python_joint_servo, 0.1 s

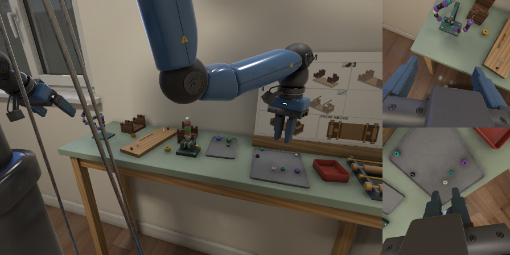R joints 71 4 97 0 -102 -15, 208 -575 939, 0 0 -100, -83 -56 -1, 21. L joints -21 -33 130 -7 -54 10, 372 127 1008, 67 -15 -73, -22 -98 0, 94. Torso joints 831. Base. Camera -312 -246 1197, 92 -10 -37, -11 -99 -2
right.servo_j([1.231, 0.071, 1.700, 0.005, -1.773, -0.259])
right.gripper.move(0.021)
left.servo_j([-0.368, -0.576, 2.264, -0.122, -0.943, 0.183])
left.gripper.move(0.094)
torso.move(0.831)
base.move(0.000, 0.000, 0.000)

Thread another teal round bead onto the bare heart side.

right.servo_j([1.249, 0.087, 1.542, -0.001, -1.626, -0.279])
